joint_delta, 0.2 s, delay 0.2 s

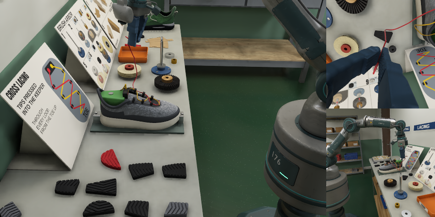R joints 42 40 59 6 75 7, 562 -450 1059, 14 1 -99, 77 63 12, 3. Torso joints 118. Base. Camera 849 650 1502, -29 -79 -54, -94 34 2

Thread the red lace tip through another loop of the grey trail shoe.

R464543461478563260499
